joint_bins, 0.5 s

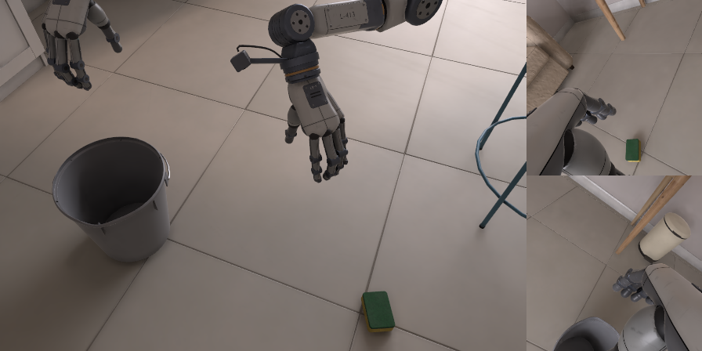R joints -11 56 -3 135 40 -73 40, 353 -224 645, -7 11 -99, 100 2 -7, 84, tips 15 -3 124, 21 97 125, 4 97 125, -12 98 122, -28 98 106. L joints -14 13 -37 117 -37 -94 88, 308 141 515, 8 -2 -100, -62 -78 -4, 92, tips 15 7 125, 21 -98 127, 4 -101 126, -13 -102 122, -28 -101 104. Torso joints 348. Camera 796 273 1079, -58 -25 -78, -39 92 -1

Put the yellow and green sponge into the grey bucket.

203 99 85 120 138 83 142 226 128 128 128 128 128 128 128 128 128 128 128 128 128 128 128 125 126 169 101 139 123 190 244 128 128 128 128 128 128 128 128 128 128 128 128 128 128 128 128
